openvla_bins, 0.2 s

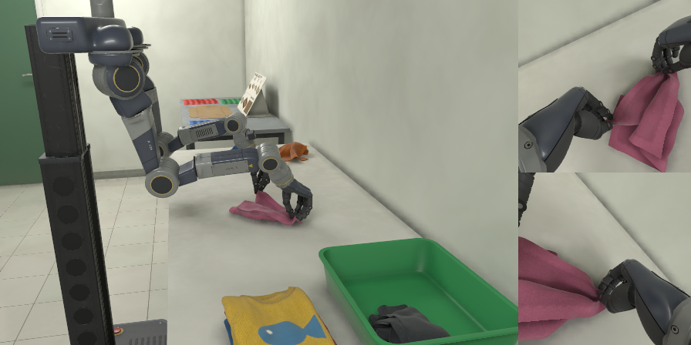R 108 131 1379, -4 94 34, 85 -15 51, 0, tips 16 42 122, 21 57 125, 4 55 124, -12 52 121, -27 54 109. L 0 54 1521, -15 99 0, -92 -14 -36, 0, tips 15 -37 125, 23 -51 126, 3 -47 125, -12 -47 121, -28 -49 109. Base. Camera 1377, -1 -95 -31

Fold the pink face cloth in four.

126 118 123 133 133 139 0 128 128 128 128 128 128 128 128 128 128 128 128 128 128 128 128 128 128 128 128 128 0 128 128 128 128 128 128 128 128 128 128 128 128 128 128 128 128 128 128
